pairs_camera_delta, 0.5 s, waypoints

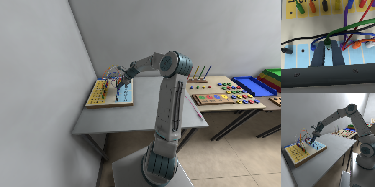R -180 -56 772, -65 58 48, -7 -68 73, 13. Base. Head -23 43. Camera 587, 0 -73 -68

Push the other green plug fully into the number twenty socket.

position x=+2 y=+10 z=+10 rotation rx=+0.0 ry=+0.0 rz=+0.0 grip=-13 | base forward=+0 left=+0 turn_left=+0.0
